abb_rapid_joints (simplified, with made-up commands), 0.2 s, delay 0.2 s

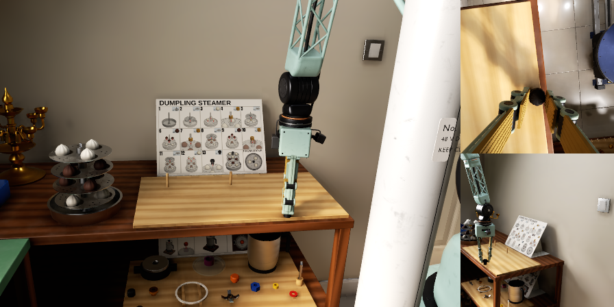R joints -5 45 119 0 16 -70, 690 56 55, 0 0 -100, -97 26 0, 32. Torso joints 155. Camera -272 401 546, 93 -16 -32, -16 -99 3
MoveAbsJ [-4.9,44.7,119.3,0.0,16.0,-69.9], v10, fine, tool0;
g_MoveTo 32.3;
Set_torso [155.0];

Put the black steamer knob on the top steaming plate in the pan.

MoveAbsJ [-4.9,41.8,119.3,0.0,18.9,-70.0], v150, fine, tool0;
g_MoveTo 22.1;
